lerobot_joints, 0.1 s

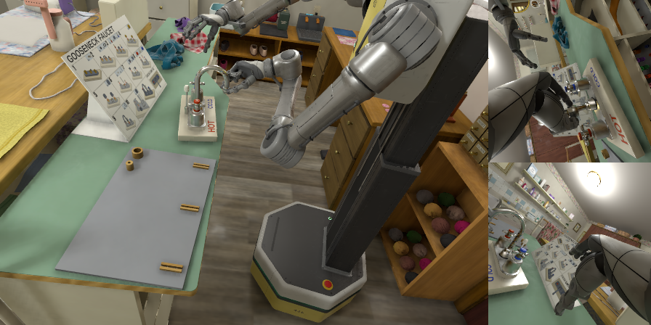R joints 58 66 -87 87 21 31 52, 698 -211 1031, 27 55 -79, 35 70 62, 104, tips 9 -10 133, 25 112 135, 6 113 135, -11 113 131. L joints 28 8 -73 108 -41 -102 6, 511 -3 978, 57 68 -47, -77 64 0, 15, tips 15 -28 134, 17 -70 135, 7 -49 67, -11 -46 60. Torso joints 816. Base. Camera 273 934 1479, 11 -75 -66, -96 -25 12
{"right_j1.pos": 58.4, "right_j2.pos": 65.6, "right_j3.pos": -86.6, "right_j4.pos": 86.9, "right_j5.pos": 20.7, "right_j6.pos": 31.0, "right_j7.pos": 52.0, "right_grip.pos": 100, "right_thumb_x.pos": 8.8, "right_thumb_y.pos": -10.0, "right_thumb_z.pos": 133.1, "right_index_x.pos": 24.9, "right_index_y.pos": 112.3, "right_index_z.pos": 134.9, "right_middle_x.pos": 6.5, "right_middle_y.pos": 112.7, "right_middle_z.pos": 135.3, "right_ring_x.pos": -11.4, "right_ring_y.pos": 113.2, "right_ring_z.pos": 131.3, "left_j1.pos": 28.2, "left_j2.pos": 7.8, "left_j3.pos": -72.7, "left_j4.pos": 108.2, "left_j5.pos": -40.8, "left_j6.pos": -102.3, "left_j7.pos": 6.3, "left_grip.pos": 14, "left_thumb_x.pos": 14.9, "left_thumb_y.pos": -28.3, "left_thumb_z.pos": 134.0, "left_index_x.pos": 16.8, "left_index_y.pos": -70.2, "left_index_z.pos": 134.9, "left_middle_x.pos": 6.9, "left_middle_y.pos": -48.8, "left_middle_z.pos": 67.4, "left_ring_x.pos": -10.7, "left_ring_y.pos": -46.5, "left_ring_z.pos": 59.8, "t1.pos": 816.1, "forward.pos": 0.0, "left.pos": 0.0, "turn_left.pos": 0.0}

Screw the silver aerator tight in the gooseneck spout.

{"right_j1.pos": 58.5, "right_j2.pos": 65.6, "right_j3.pos": -86.7, "right_j4.pos": 86.7, "right_j5.pos": 20.7, "right_j6.pos": 31.1, "right_j7.pos": 52.1, "right_grip.pos": 100, "right_thumb_x.pos": 8.8, "right_thumb_y.pos": -9.9, "right_thumb_z.pos": 133.1, "right_index_x.pos": 24.9, "right_index_y.pos": 112.2, "right_index_z.pos": 134.9, "right_middle_x.pos": 6.5, "right_middle_y.pos": 112.7, "right_middle_z.pos": 135.4, "right_ring_x.pos": -11.4, "right_ring_y.pos": 113.0, "right_ring_z.pos": 131.4, "left_j1.pos": 29.0, "left_j2.pos": 22.3, "left_j3.pos": -76.5, "left_j4.pos": 121.0, "left_j5.pos": -32.8, "left_j6.pos": -83.2, "left_j7.pos": 2.3, "left_grip.pos": 21, "left_thumb_x.pos": 14.0, "left_thumb_y.pos": -23.8, "left_thumb_z.pos": 134.0, "left_index_x.pos": 15.8, "left_index_y.pos": -75.6, "left_index_z.pos": 134.9, "left_middle_x.pos": 6.9, "left_middle_y.pos": -46.8, "left_middle_z.pos": 74.4, "left_ring_x.pos": -10.7, "left_ring_y.pos": -45.5, "left_ring_z.pos": 64.8, "t1.pos": 815.6, "forward.pos": 0.1, "left.pos": 0.0, "turn_left.pos": 0.0}
